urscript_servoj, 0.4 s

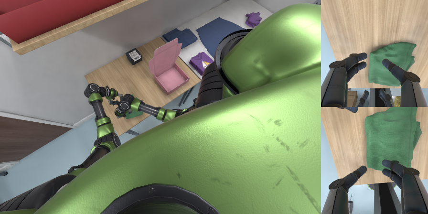R joints -38 -2 101 28 -70 121, 406 82 883, 14 -1 -99, 1 -100 1, 34, tips 0 -26 146, 12 25 147, -12 25 146. L joints -9 15 80 40 -94 99, 536 84 882, -7 0 -100, -7 -100 1, 35, tips 0 26 146, 12 -25 146, -12 -26 146. Torso joints 723. Base. Camera 77 -20 1700, 26 -18 -95, -56 -83 1
servoj([-0.6594, -0.0289, 1.7568, 0.4963, -1.2160, 2.1131]) # right
rq_move(186) # right
set_thumb([0.000, -0.026, 0.146]) # right
set_index([0.012, 0.025, 0.147]) # right
set_middle([-0.012, 0.025, 0.146]) # right
servoj([-0.1505, 0.2680, 1.3923, 0.7054, -1.6402, 1.7342]) # left
rq_move(185) # left
set_thumb([0.000, 0.026, 0.146]) # left
set_index([0.012, -0.025, 0.146]) # left
set_middle([-0.012, -0.026, 0.146]) # left
set_torso([0.723])
set_base([0.000, 0.000, 0.0000])

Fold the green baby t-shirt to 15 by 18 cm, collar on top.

servoj([-0.6654, -0.0227, 1.7468, 0.4934, -1.2115, 2.1165]) # right
set_thumb([0.000, -0.027, 0.146]) # right
set_index([0.012, 0.026, 0.147]) # right
servoj([-0.1439, 0.2680, 1.3907, 0.7072, -1.6424, 1.7271]) # left
rq_move(184) # left
set_thumb([0.000, 0.027, 0.146]) # left
set_index([0.012, -0.025, 0.147]) # left
set_base([0.000, -0.002, -0.0003])
